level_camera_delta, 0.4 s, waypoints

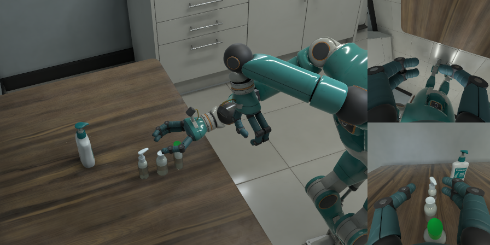R -115 1072 1134, -91 15 -39, -39 0 92, 53, tips 0 -36 145, 12 35 146, -12 35 146. L 141 915 969, 16 95 -26, -49 30 82, 35, tips 0 27 130, 12 -25 130, -12 -25 130. Camera 1202, -3 66 75, 100 4 0

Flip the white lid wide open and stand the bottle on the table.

R500538501500494500501t500500500i500500500m500500500 L500500500500500500499t500500500i500500500m500500500
